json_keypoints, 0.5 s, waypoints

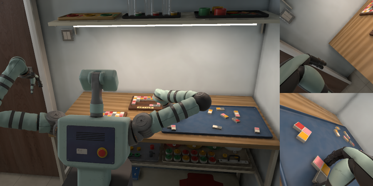R 458 -373 859, 0 0 -100, 39 -92 0, 56, tips 13 5 105, 18 74 106, 3 74 105. L 334 419 1092, 0 0 -100, -100 0 0, 81, tips 13 10 103, 18 -89 104, 3 -90 105. Base. Camera -879 -377 1643, 90 14 -41, 14 -99 -3
{"right": {"points": [458.0, -372.5, 978.8, 443.6, -337.8, 858.7, 473.0, -407.8, 858.9], "thumb": [12.6, 5.1, 104.6], "index": [17.7, 73.6, 105.7], "middle": [3.2, 73.5, 105.1]}, "left": {"points": [334.4, 419.1, 1212.1, 283.6, 418.6, 1092.4, 384.2, 418.7, 1091.9], "thumb": [12.7, 10.3, 103.3], "index": [17.8, -89.0, 104.3], "middle": [3.5, -89.5, 105.2]}, "base": [0.0, 0.0, 0.000]}

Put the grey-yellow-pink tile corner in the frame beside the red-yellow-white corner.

{"right": {"points": [458.0, -372.7, 978.5, 445.8, -343.2, 858.4, 470.8, -402.6, 858.6], "thumb": [12.6, 10.1, 104.6], "index": [17.7, 64.6, 105.7], "middle": [3.2, 68.5, 105.1]}, "left": {"points": [333.9, 419.2, 1212.2, 283.2, 418.7, 1092.4, 383.8, 418.9, 1092.0]}, "base": [-0.1, 0.1, 0.000]}
